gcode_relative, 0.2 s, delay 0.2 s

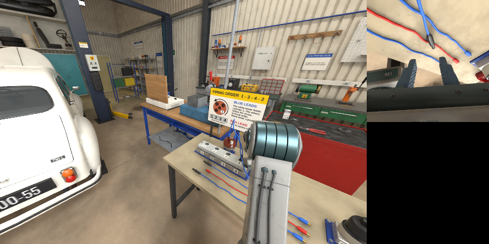R 430 -251 119, -44 -13 -89, 3 -99 13, 40. Base. Camera 15 147 655, 90 -3 -43, -4 -100 0

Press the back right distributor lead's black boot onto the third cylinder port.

G91 G1 X-4.0 Y-4.7 Z-18.7 A1.7 B3.2 C1.9 S40.1
